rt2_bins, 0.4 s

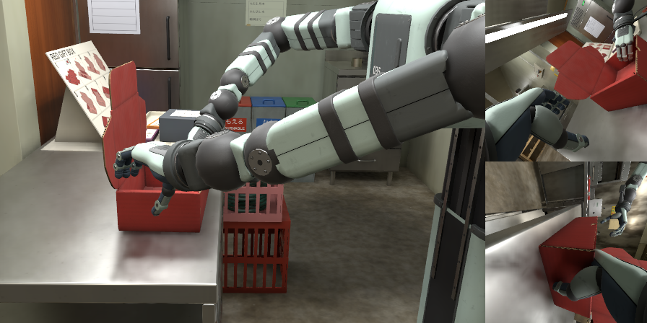R 502 -176 876, 59 -3 -81, 13 99 5, 5, tips 13 28 105, 18 45 105, 4 46 105, -11 46 102. L 552 153 979, 38 -42 -82, -50 66 -57, 62, tips 13 -2 105, 18 -76 105, 3 -77 105, -10 -77 102. Base. Camera 499 829 1244, -13 -94 -31, -99 13 2

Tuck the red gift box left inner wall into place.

0 128 128 128 128 128 128 255 128 128 128 128 128 128 128 128 128 128 128 128 167 108 125 103 115 175 60 128 128 128 128 128 128 128 128 128 128 128 128 128 128 128
